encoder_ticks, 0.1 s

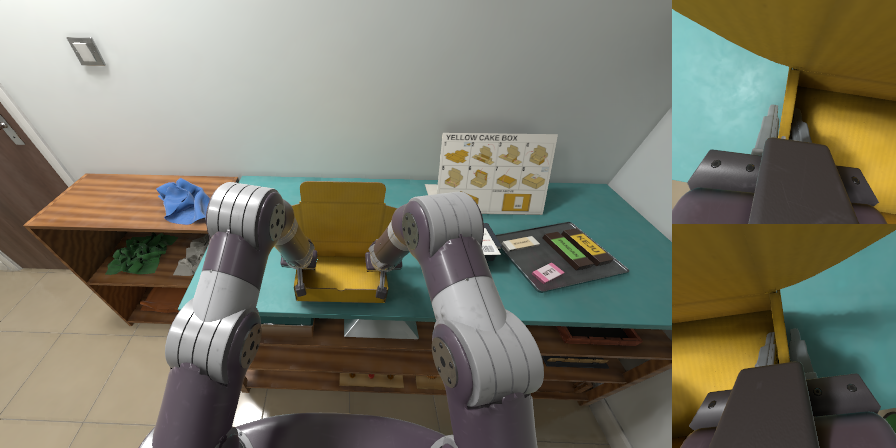R joints -13 42 11 101 76 -12 -70, 569 -118 847, 51 -10 -86, 3 -99 13, 19. L joints -12 52 -10 113 73 -12 -65, 567 133 847, 50 10 -86, 0 -99 -12, 18. Torso joints 659. Base. Camera 25 8 1539, 72 2 -69, 3 -100 0
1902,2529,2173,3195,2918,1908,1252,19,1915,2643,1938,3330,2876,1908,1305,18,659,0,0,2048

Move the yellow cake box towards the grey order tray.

1890,2540,2159,3202,2943,1880,1227,10,1909,2646,1938,3332,2893,1885,1282,9,659,3,-51,2048
